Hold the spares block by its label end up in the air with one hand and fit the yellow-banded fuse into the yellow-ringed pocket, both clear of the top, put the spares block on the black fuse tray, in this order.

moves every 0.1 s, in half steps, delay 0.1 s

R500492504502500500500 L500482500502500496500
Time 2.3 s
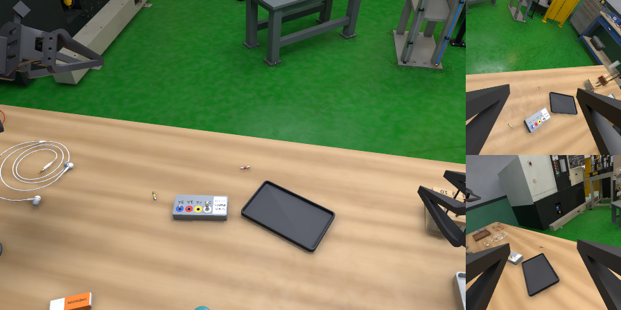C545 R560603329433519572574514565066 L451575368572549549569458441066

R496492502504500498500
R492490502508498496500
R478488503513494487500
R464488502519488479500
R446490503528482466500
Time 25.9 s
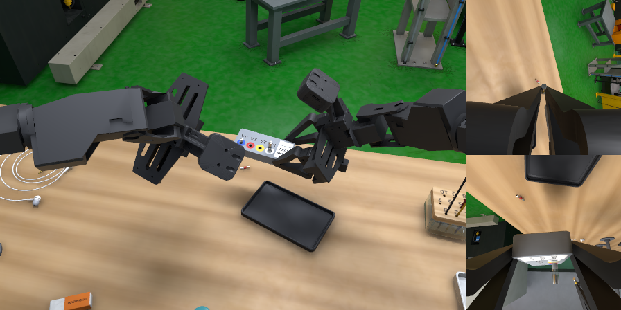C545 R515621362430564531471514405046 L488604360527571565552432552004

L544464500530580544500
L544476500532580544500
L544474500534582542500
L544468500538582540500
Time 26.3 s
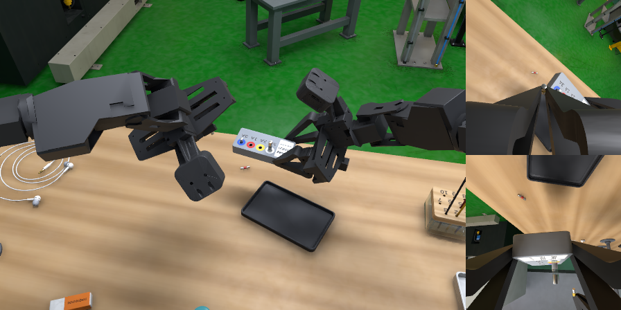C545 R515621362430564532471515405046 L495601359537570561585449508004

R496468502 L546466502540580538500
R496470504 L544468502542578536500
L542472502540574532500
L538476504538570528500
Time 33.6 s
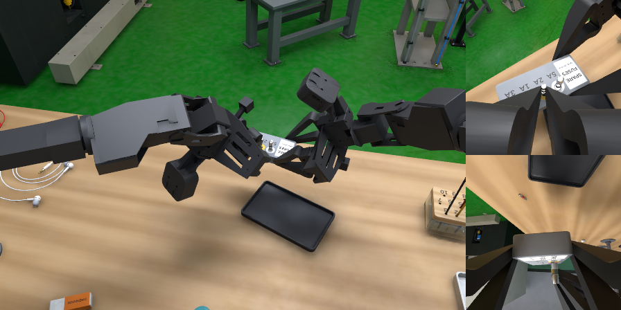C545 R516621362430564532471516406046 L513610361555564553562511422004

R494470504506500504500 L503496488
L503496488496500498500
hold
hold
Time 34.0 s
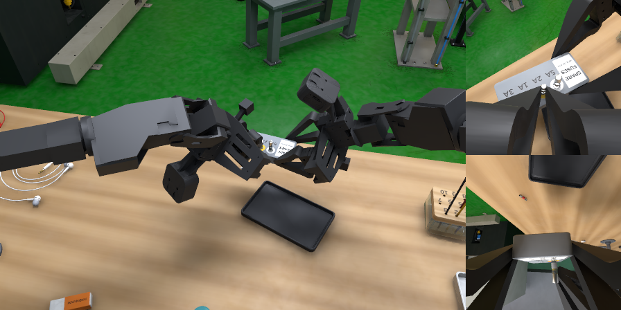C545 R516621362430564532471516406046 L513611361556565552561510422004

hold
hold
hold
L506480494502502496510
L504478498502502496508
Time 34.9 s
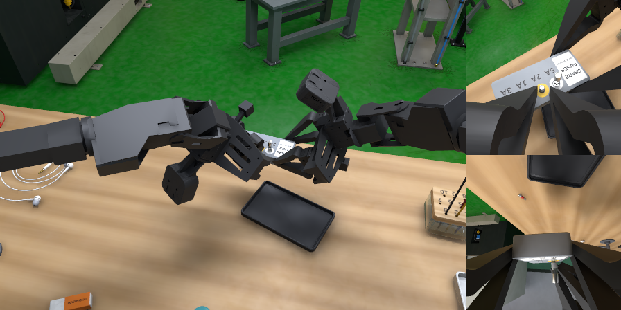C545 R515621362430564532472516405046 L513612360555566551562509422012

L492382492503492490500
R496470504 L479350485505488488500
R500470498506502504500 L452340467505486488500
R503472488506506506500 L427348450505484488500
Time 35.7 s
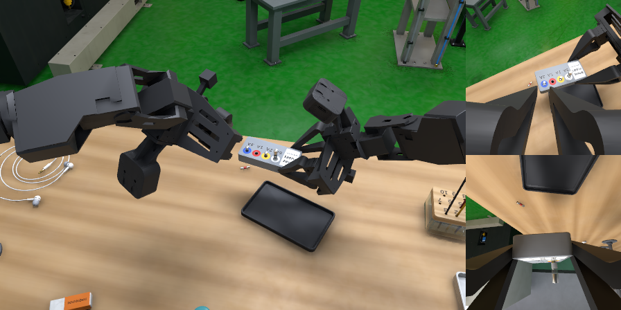C545 R518623357432564535466515407046 L499592351549565558571509430012

R537542444496530508500
R533560452492532508500 L482458493
R526558467492528508500 L490458497
R515546481492524508500
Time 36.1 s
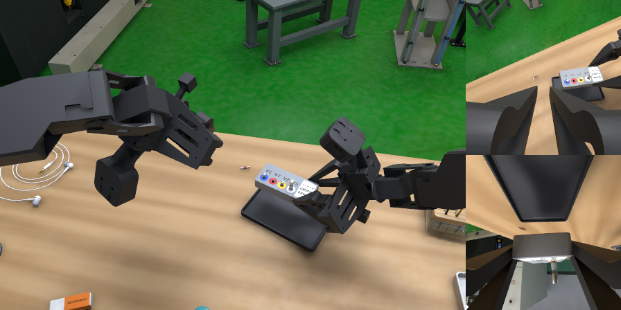C545 R524632348436563543453512412046 L494591348548565559572509431012

R505534490
R500522496496512506500
R496508498
hold
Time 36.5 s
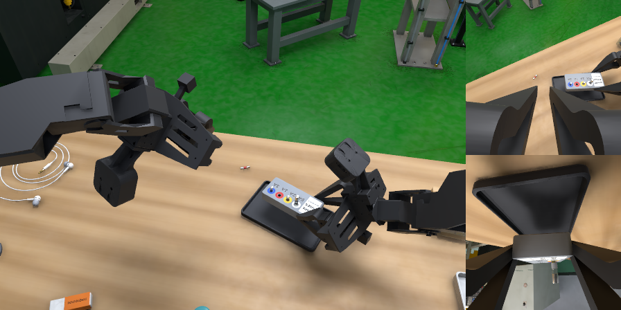C545 R526638346438563546446508417046 L494591348548565559572510431012

hold
hold
R498504504
R500512508502498504500
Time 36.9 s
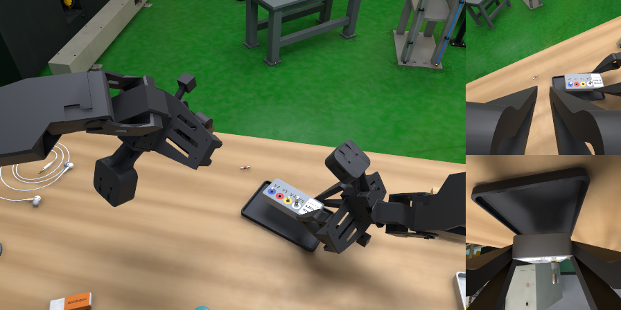C545 R526639346438563547444507417046 L494591348548565559572510431012

R501522512502498506500
R503528516
R503528512500500506500
R502526508
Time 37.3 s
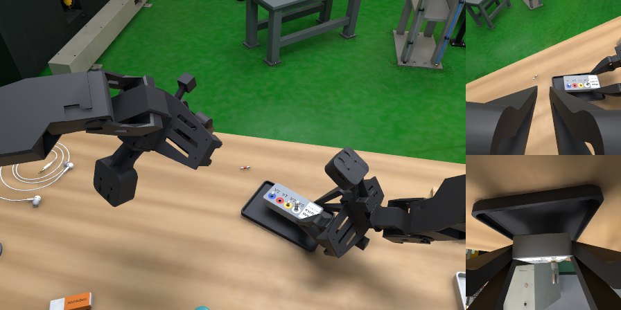C545 R526644347437562546446507416046 L494591348548565559572510431012

R500520506
R500516504500502504500
hold
hold
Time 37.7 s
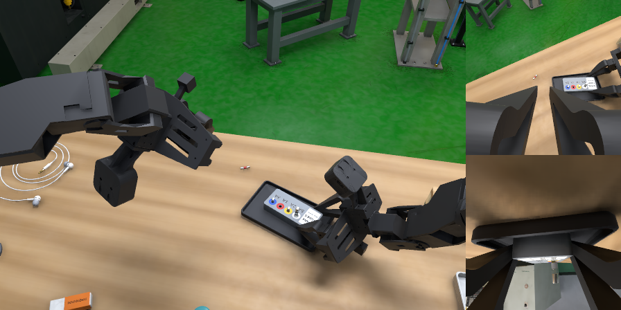C545 R526648348436562546446506416046 L494591348548565559572510431012

hold
R500494504502502502510
R500490506
R500488506
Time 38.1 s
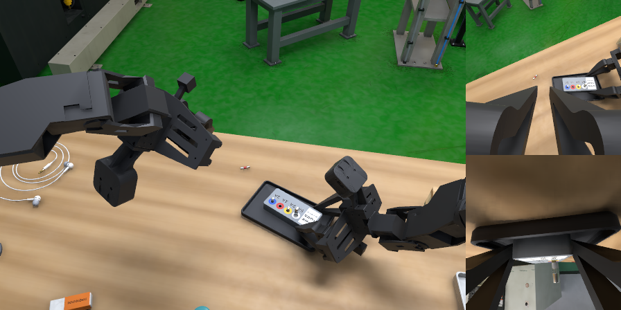C545 R526648348436561546445506417055 L494591348548565559572510431012

R498486506502500502500
R498472508504500502500
R501454510
R506426508506502504500
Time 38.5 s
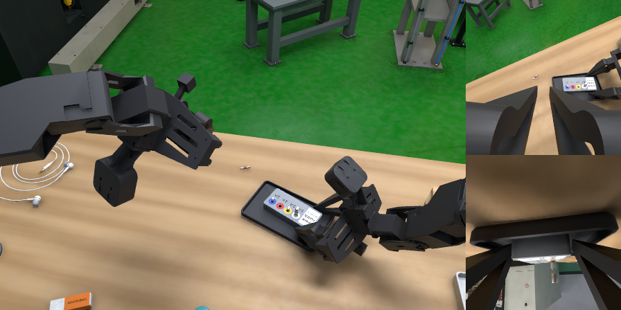C545 R526648347436562546445505416056 L494591348548565559572510431012

R514400499
R527388481
R544390458
R555404445
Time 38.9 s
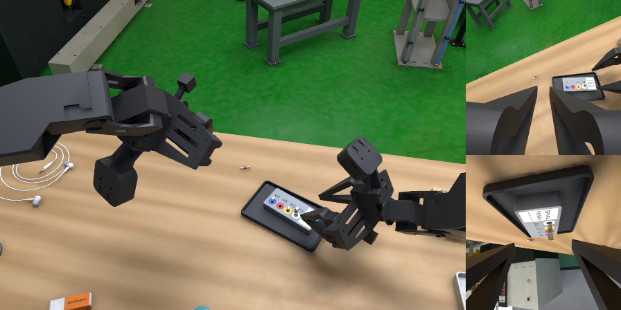C545 R529635346435560547444504417056 L494591348548565559572510431012

R559422443506496498500
R549444451
R536460462
R521474477
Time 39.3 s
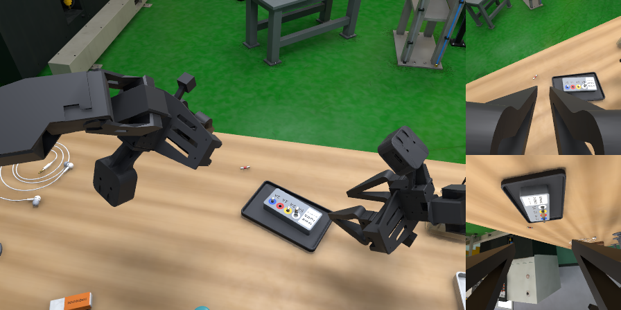C545 R537624337435560547444505417056 L494591348548565559572510431012

hold
R504488496
hold
hold
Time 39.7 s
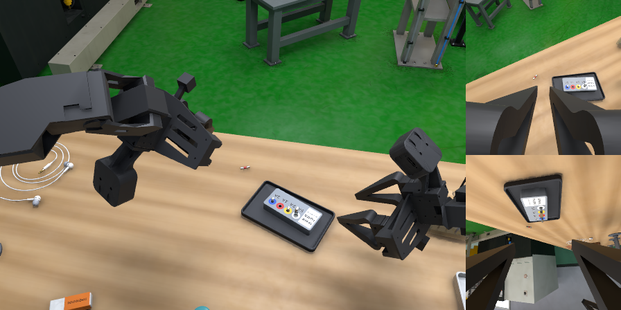C545 R539623335435561546446506416056 L494591348548565559572510431012

hold
hold
hold
hold
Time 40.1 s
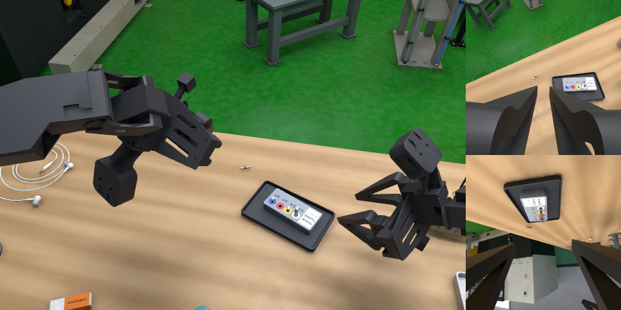C545 R539623335435561546446506416056 L494591348548565559572510431012

hold
hold
hold
hold
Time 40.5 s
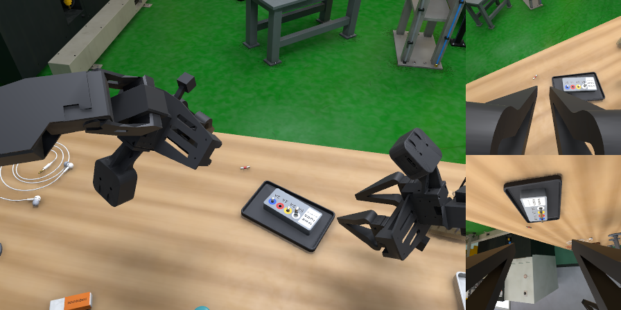C545 R539623335435561546446506416056 L494591348548565559572510431012

done
